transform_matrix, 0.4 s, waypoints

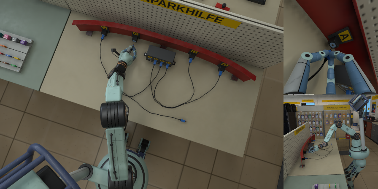R 688 184 62, 90 -6 -43, 15 -88 44, 4, tips 0 -14 145, 3 1 144, -11 7 146. Base. Camera 275 -9 1193, 13 4 -99, 30 -95 0
matrix: 0.407 0.152 0.901 0.688 0.463 -0.884 -0.060 0.184 0.788 0.441 -0.430 0.062; gripper: 0.004; thumb: 0.000 -0.014 0.145; index: 0.003 0.001 0.144; middle: -0.011 0.007 0.146
base: 0.000 0.000 0.000

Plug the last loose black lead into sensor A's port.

matrix: 0.404 0.152 0.902 0.690 0.464 -0.884 -0.059 0.185 0.788 0.443 -0.428 0.062; gripper: 0.000; thumb: -0.001 0.003 0.135; index: 0.001 -0.001 0.143; middle: 0.005 -0.011 0.132
